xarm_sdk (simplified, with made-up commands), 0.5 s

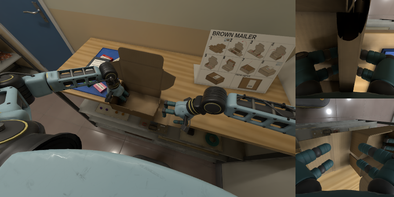R 356 -14 936, 0 50 -86, 0 86 50, 46, tips 19 -31 115, 19 31 115, -19 31 115, -19 -31 115. L 413 286 856, 0 0 -100, 0 100 0, 5, tips 19 12 107, 19 -9 107, -19 -10 107, -19 11 107. Base. Head 17 57. Camera 120 21 1425, 52 15 -84, 29 -96 0
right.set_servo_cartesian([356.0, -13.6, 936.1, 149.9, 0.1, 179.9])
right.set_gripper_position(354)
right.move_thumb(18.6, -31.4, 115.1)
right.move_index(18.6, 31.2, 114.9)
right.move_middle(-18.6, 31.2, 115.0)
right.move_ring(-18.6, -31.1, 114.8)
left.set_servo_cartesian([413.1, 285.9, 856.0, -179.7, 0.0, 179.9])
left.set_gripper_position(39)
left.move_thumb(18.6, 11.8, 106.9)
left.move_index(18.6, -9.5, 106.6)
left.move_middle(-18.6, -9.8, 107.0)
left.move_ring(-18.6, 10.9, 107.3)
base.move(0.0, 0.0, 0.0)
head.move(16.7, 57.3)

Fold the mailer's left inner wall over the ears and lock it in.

right.set_servo_cartesian([337.9, -45.9, 901.1, 150.1, 0.0, 180.0])
right.set_gripper_position(360)
right.move_thumb(18.6, -32.2, 115.4)
right.move_index(18.6, 32.1, 115.3)
right.move_middle(-18.6, 32.0, 115.1)
right.move_ring(-18.6, -31.8, 115.0)
left.set_servo_cartesian([411.9, 319.0, 850.6, -179.9, -0.1, 179.9])
left.set_gripper_position(0)
left.move_thumb(18.6, 9.1, 105.0)
left.move_index(18.6, -4.7, 103.0)
left.move_middle(-18.6, -3.8, 102.1)
left.move_ring(-18.6, 4.2, 102.7)
base.move(0.1, -0.1, 0.0)
head.move(16.6, 57.3)
